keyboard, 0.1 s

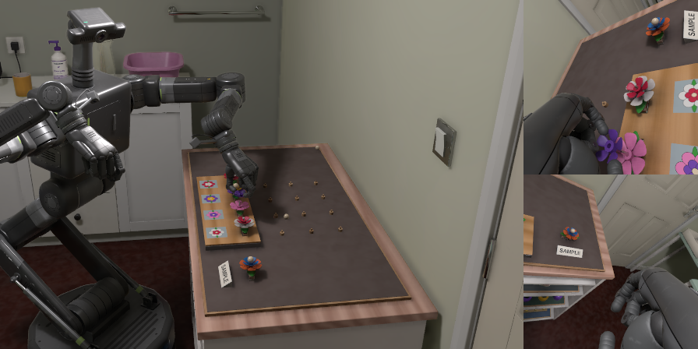R -361 633 1269, 0 100 0, 89 0 -45, 14, tips 17 27 106, 18 67 108, 6 43 74, -10 40 66, -21 39 60. L -46 806 1533, 4 100 -3, -72 5 69, 19, tips 17 -24 106, 17 -71 107, 6 -43 69, -10 -41 61, -22 -40 56. Base. Camera 893, 1 43 90, 100 -2 0

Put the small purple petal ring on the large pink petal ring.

R> x1 L> x2
